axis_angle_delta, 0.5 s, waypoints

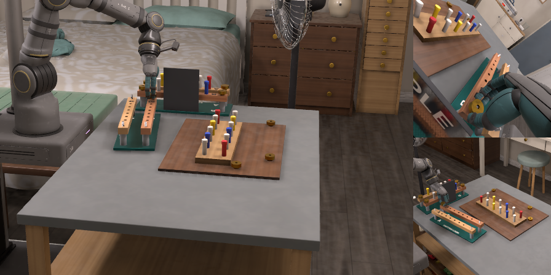R 395 71 80, 0 2 -100, 11 -99 -2, 24, tips 12 20 104, 18 57 105, 4 57 105. Base. Camera 834 -1861 662, -13 93 -34, 99 15 2

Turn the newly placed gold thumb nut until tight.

position: -0.1 0.0 0.0; rotation: -0.01 -0.01 1.00 70.7; gripper: 2.7; thumb: 0.0 0.0 0.0; index: 0.0 0.2 0.0; middle: 0.0 0.1 0.0
base: 0.0 0.0 0.0
